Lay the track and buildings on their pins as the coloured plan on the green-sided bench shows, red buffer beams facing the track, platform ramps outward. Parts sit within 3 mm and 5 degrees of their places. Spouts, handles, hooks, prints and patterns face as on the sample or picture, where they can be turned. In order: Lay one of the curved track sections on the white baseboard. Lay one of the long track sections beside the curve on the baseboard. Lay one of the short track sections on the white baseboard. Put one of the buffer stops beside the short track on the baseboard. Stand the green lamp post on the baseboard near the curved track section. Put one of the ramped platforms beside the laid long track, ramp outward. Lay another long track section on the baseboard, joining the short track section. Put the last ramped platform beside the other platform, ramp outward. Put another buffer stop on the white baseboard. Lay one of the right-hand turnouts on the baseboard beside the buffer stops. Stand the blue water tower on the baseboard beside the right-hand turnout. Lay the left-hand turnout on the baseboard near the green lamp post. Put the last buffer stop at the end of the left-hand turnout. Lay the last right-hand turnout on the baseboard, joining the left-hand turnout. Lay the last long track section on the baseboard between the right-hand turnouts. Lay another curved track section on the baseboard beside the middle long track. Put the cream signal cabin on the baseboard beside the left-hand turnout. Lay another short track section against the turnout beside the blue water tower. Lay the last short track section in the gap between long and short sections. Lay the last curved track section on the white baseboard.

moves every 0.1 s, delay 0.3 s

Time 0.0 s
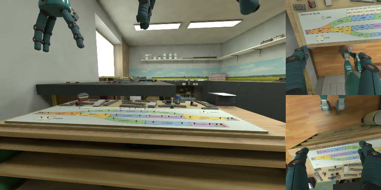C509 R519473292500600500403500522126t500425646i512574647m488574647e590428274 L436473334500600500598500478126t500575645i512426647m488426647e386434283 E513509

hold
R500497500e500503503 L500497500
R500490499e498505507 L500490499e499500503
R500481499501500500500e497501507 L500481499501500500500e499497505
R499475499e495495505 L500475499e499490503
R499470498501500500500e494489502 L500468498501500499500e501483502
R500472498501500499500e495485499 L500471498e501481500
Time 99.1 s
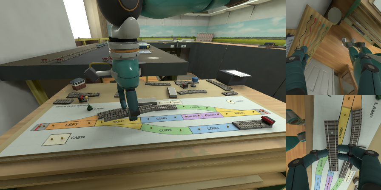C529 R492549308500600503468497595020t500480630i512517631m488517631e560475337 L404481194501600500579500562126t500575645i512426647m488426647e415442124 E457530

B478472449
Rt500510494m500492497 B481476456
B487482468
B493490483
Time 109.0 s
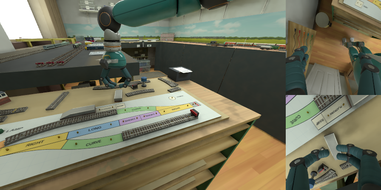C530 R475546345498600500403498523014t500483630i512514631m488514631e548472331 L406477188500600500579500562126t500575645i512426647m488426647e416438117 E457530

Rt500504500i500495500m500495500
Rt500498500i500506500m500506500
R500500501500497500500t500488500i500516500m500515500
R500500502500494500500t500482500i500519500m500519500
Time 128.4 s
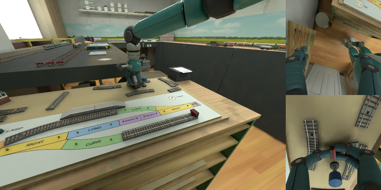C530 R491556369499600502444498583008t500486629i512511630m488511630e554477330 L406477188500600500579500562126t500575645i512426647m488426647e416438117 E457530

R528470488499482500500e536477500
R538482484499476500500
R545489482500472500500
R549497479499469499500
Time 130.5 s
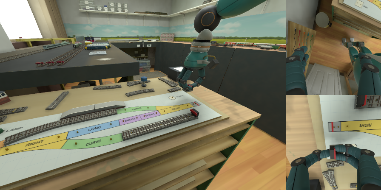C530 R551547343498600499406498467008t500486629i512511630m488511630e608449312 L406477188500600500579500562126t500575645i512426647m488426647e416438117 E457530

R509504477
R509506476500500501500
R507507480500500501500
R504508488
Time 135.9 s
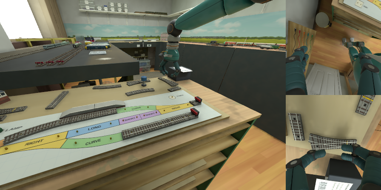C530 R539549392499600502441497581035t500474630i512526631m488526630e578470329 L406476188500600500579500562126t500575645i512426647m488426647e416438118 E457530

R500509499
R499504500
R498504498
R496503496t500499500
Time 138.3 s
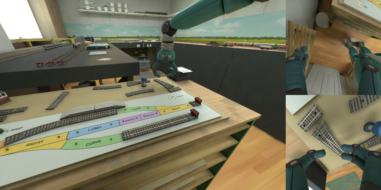C530 R531549385497600500400497508035t500473630i512526631m488526631e578469329 L406477188500600500579500562126t500575645i512426647m488426647e416438117 E457530

R500500499500481500500
R500500499500488500500
R500500500500494500500
hold
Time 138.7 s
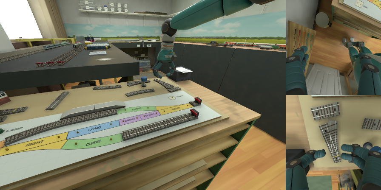C530 R531549384497600499408497460035t500473630i512526631m488526631e578470329 L406477188500600500579500562126t500575645i512426647m488426647e416438117 E457530

hold
R500504499t500496500i500504500m500504500e497498501
R501508498500500499500
R501513498
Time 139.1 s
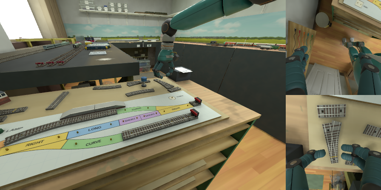C530 R531549384497600499414497450035t500473630i512526631m488526631e578470329 L406477188500600500579500562126t500575645i512426647m488426647e416438117 E457530

R501517498
R500515499
R500512500
R501510500
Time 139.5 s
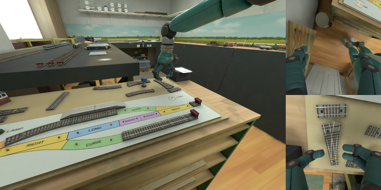C530 R531553383498600499414498450042t500470630i512529631m488529631e577471329 L406477188500600500579500562126t500575645i512426647m488426647e416438117 E457530

R501507500
hold
hold
hold
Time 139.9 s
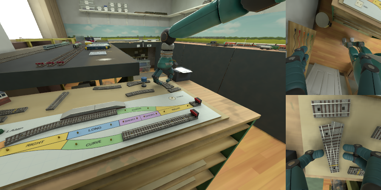C530 R531558383498600499413498450043t500470630i512529631m488529631e576474329 L406477188500600500579500562126t500575645i512426647m488426647e416438117 E457530

Rt500508500i500495500m500495500
hold
Ri500495500m500495500
Ri500495500m500495500
Rt500496500i500499500m500495500
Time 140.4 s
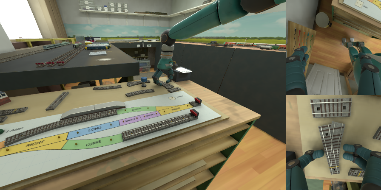C530 R531559383498600499414498450041t500471630i512529631m488529631e576475329 L406477188500600500579500562126t500575645i512426647m488426647e416438117 E457530

R500501500m500495499
Rt500500499i500498499m500499499
Rt500503498i500496498m500499498
R500497500t500505498m500499499
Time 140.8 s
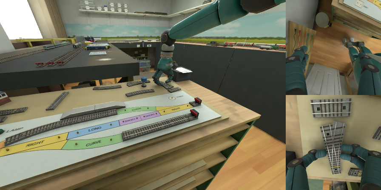C530 R531559383498600499414498450032t500475630i512525631m488523631e576475329 L406477188500600500579500562126t500575645i512426647m488426647e416438117 E457530

R499490500t500504499m500498499
R499482497500504500500i500497499
R499476491500510500500t500504499i500496499m500497499
R498478483500519500500i500495499m500496499
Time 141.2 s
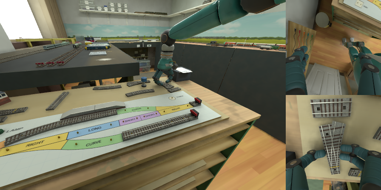C530 R531559383498600499414498450031t500474629i512524630m488521630e576475329 L406477188500600500579500562126t500575645i512426647m488426647e416438117 E457530

R498487475500528500500t500505498
R497496469500534500500
R497500465500538501500t500507497i500494498m500495498e516486495
R497500464500540501500
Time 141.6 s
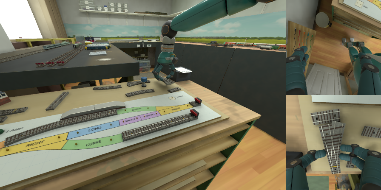C530 R531550379498600499407498464030t500475630i512523630m488521630e581469328 L406477188500600500579500562126t500575645i512426647m488426647e416438117 E457530

R497499463500540501500
R496499464500540500500t500509496i500492497m500493497
R496500464500541500500
R496500464500540501500
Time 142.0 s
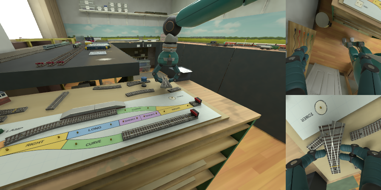C530 R530549365498600500401498517030t500475630i512523631m488521630e589463325 L406477188500600499579500562126t500575645i512426647m488426647e416438117 E457530

R496500463500540501500t500511495i500491497m500492497
R497500465499538500500
R498500469499535500500
R498500477500527500500t500512494i500490496m500491496
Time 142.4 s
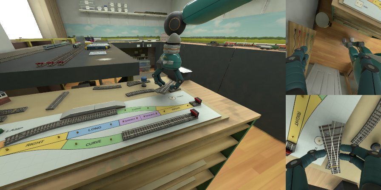C530 R528549349498600502427497569030t500475630i512523631m488521630e593460323 L406477188500600500579500562126t500575645i512426647m488426647e416438117 E457530

R498500485500518500500
R499500491500510500500
Rt500513494i500489496m500490496
hold
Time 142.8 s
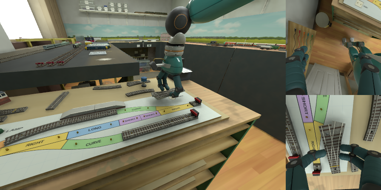C530 R527549336499600503469497595030t500475630i512523631m488521630e595459322 L406477188500600500579500562126t500575645i512426647m488426647e416438117 E457530

hold
R502501495499500501500
R504502488
R507504481499501500500
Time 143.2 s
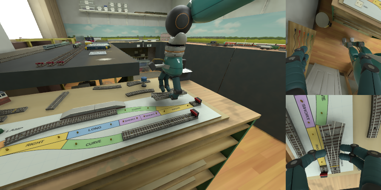C530 R527549334499600503477497597030t500475630i512523631m488520631e595459322 L406477188500600500579500562126t500575645i512426647m488426647e416438117 E457530

R509505476499501500500
R507507480e503496498
R504509487
R502510495
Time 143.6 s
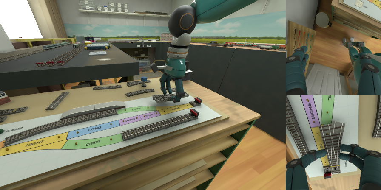C530 R529550329499600502478498598030t500475630i512523631m488520631e597459321 L406477188500600500579500562126t500575645i512426647m488426647e416438117 E457530

R501510498
R501508500500501500500
R500507500
R500505501
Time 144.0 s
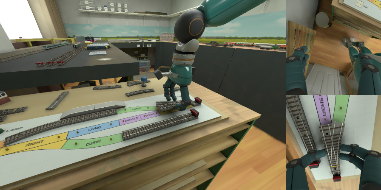C530 R531553323499600501478499598030t500475630i512523631m488520631e597458321 L406477188500600500579500562126t500575645i512426647m488426647e416438117 E457530

R500504501m500490494
R500502500
hold
hold
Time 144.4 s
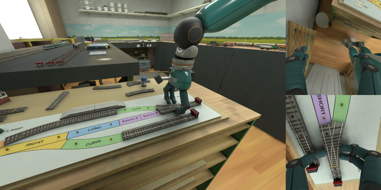C530 R531556323499600501479499598030t500475630i512523631m488520631e597460322 L406477188500600500579500562126t500575645i512426647m488426647e416438117 E457530

Rt500507497i500494498m500495497
Rt500500501i500499500m500499500
Rt500498500i500501500m500502500
Rt500497500i500503500m500503500
Rt500495500i500505500m500505500
Ri500505500m500505500
Rm500505500
Rt500500499m500503500
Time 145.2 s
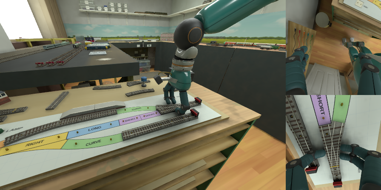C530 R531557323498600501479499598034t500473630i512524631m488522631e597460322 L406477188500600500579500562126t500575645i512426647m488426647e416438117 E457530

hold
hold
R500497500
R500490500
R498480504i500499499
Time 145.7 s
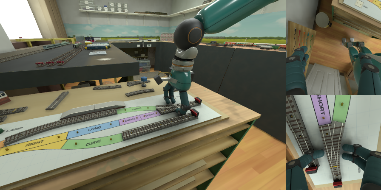C530 R531557323499600501479499598041t500470629i512528631m488527631e597460322 L406477188500600500579500562126t500575645i512426647m488426647e416438117 E457530

R495470510500499500500t500501500
R490469519
R485476530500498500500
R481487539500497500500
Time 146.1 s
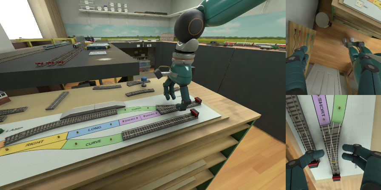C530 R531551324498600501479498598040t500470629i512528631m488527631e597458321 L406477188500600500579500562126t500575645i512426647m488426647e416438117 E457530

R477495545500497500500
R475500548500497499500
R476501549501496499500
R476501549501496500500e467511512
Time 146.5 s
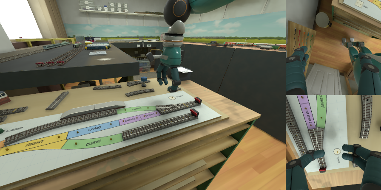C530 R525542336498600501476498597039t500471629i512527630m488527631e595457322 L406477188500600500579500562126t500575645i512426647m488426647e416438117 E457530

R476500549501497500500
R477500546501497500500
R480500541501498500500
R485500533502498500500
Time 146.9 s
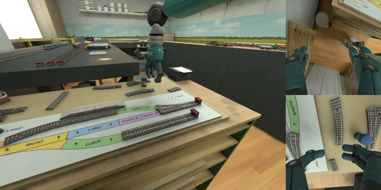C530 R513542359499600501470499595039t500471629i512527630m488527631e581463328 L406477188500600500579500562126t500575645i512426647m488426647e416438117 E457530

R490500522
R495500512
hold
hold
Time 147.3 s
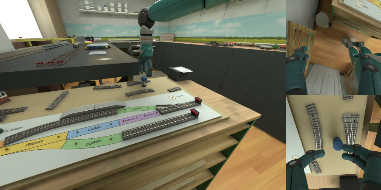C530 R505542374499600501467499594039t500471629i512527630m488527631e566468331 L406477188500600500579500562126t500575645i512426647m488426647e416438117 E457530

hold
hold
R499501501
R498501501500500499500
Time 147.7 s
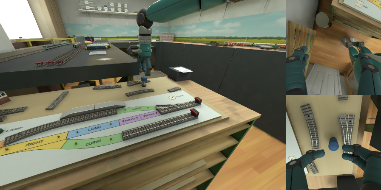C530 R504542377499600502467497594039t500471629i512527630m488527631e563469331 L406477188500600500579500562126t500575645i512426647m488426647e416438117 E457530

R498501500
R498502500
R499505501
R500509500
R500513500
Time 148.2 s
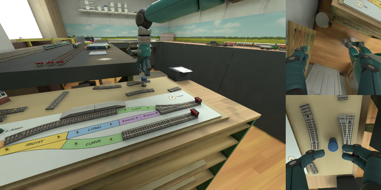C530 R503542377499600502467498594039t500471629i512527630m488527631e562469331 L406477188500600500579500562126t500575645i512426647m488426647e416438117 E457530

R500515500
R500515500
R500513500
R500508500
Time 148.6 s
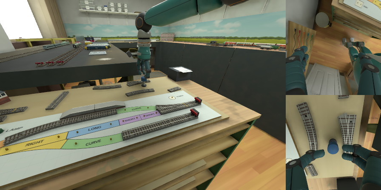C530 R503545377500600502467498594039t500471629i512527630m488527631e561471331 L406477188500600500579500562126t500575645i512426647m488426647e416438117 E457530

hold
hold
hold
Rt500505500i500495500m500495500
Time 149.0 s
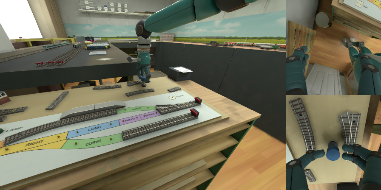C530 R503551377500600502467498594039t500471629i512527630m488527631e561474331 L406477188500600500579500562126t500575645i512426647m488426647e416438117 E457530

hold
Rm500495500
Rt500503500i500495500m500495500
Ri500495500m500495500
Rt500502500m500495500
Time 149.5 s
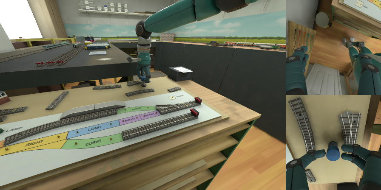C530 R503551377499600502467498594033t500474629i512525630m488524631e561474331 L406477188500600500579500562126t500575645i512426647m488426647e416438117 E457530

Rt500503500i500495500m500495500
Rt500499500i500495500m500501500
Ri500500501m500499499
Rt500502498i500499499m500497498
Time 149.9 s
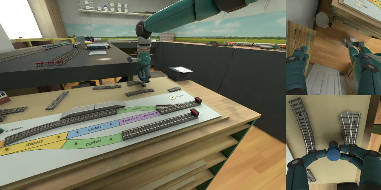C530 R503551377499600502467498594025t500477630i512519630m488519631e561474331 L406477188500600500579500562126t500575645i512426647m488426647e416438117 E457530

Rt500506497i500498498m500495498
Rm500496499
R500497500i500497499m500496499
R500491500t500505499m500495499
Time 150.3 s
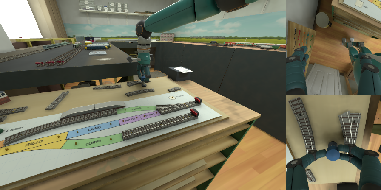C530 R503551377499600502467498594025t500476630i512518631m488519630e561474331 L406477188500600500579500562126t500575645i512426647m488426647e416438117 E457530

R503483498i500496499
R508477493m500495498e514482500
R515478486t500505498i500496498
R523486480
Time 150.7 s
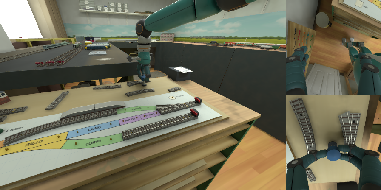C530 R503549377500600502467498594023t500478629i512518630m488518631e561473331 L406477188500600500579500562126t500575645i512426647m488426647e416438117 E457530

R531495474
R535498470m500494498
R537499468i500495498
R538500467m500494497
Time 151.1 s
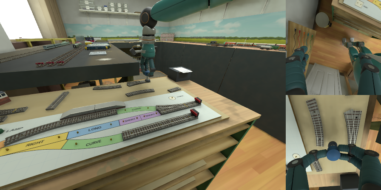C530 R510542372500600503467497594023t500478629i512517631m488518631e571466330 L406477188500600500579500562126t500575645i512426647m488426647e416438117 E457530

R536500469t500506497
R531500473i500495497
R523500480499499500500m500494497
R515500487t500506498
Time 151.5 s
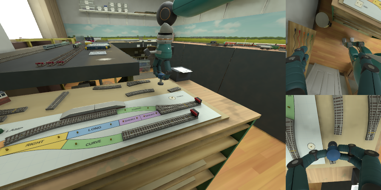C530 R525541358500600503467497594023t500478629i512517631m488518631e589460325 L406477188500600500579500562126t500575645i512426647m488426647e416438117 E457530

R508500493
hold
hold
hold
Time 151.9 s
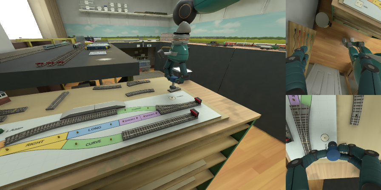C530 R536541349499600502466497594022t500478629i512517630m488518631e599455319 L406477188500600500579500562126t500575645i512426647m488426647e416438117 E457530

R498501496501500500500
R496504491
R495507486502500500500
R494510484502500500500
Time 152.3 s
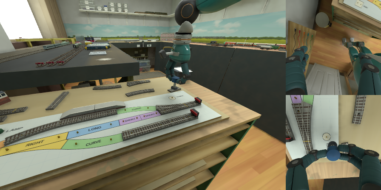C530 R537541348500600502466498594022t500478629i512517630m488518631e600454319 L406477188500600500579500562126t500575645i512426647m488426647e416438117 E457530

R495510488
R497510494
R499509499
R500508500
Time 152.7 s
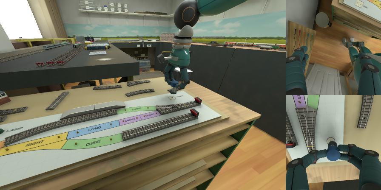C530 R534545343500600505466495594022t500478629i512517630m488518631e600455319 L406477188500600500579500562126t500575645i512426647m488426647e416438117 E457530

R500507500
R500506500501500500500
R500505500
R500504500e498499501
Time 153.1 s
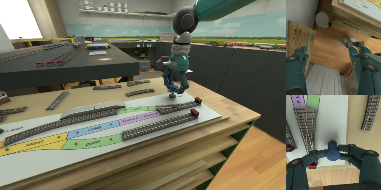C530 R534548342500600505466495594022t500478629i512517630m488518631e599457320 L406477188500600500579500562126t500575645i512426647m488426647e416438117 E457530

Re497498501
hold
hold
hold
